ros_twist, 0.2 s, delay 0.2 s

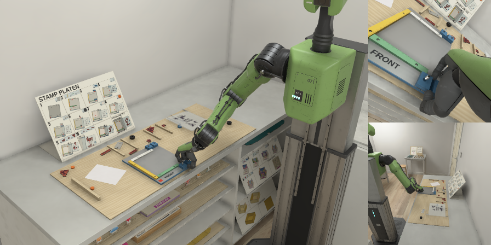R 251 -415 12, -1 2 -100, -4 -100 -2, 12, tips 18 28 105, 17 66 107, 7 44 63, -10 43 56. Base. Camera 1393 561 1067, -66 -57 -49, -66 75 2

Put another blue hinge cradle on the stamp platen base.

twist: {linear: {x: 0.000, y: 0.000, z: 0.000}, angular: {x: 0.00, y: 0.00, z: 0.00}}
gripper: {position: 0.011}
thumb: {thumb_x: -0.002, thumb_y: -0.010, thumb_z: 0.003}
index: {index_x: -0.005, index_y: 0.027, index_z: 0.008}
middle: {middle_x: 0.000, middle_y: 0.000, middle_z: 0.000}
ring: {ring_x: 0.000, ring_y: 0.000, ring_z: 0.000}
cmd_vel: {linear: {x: 0.000, y: 0.000}, angular: {z: 0.00}}
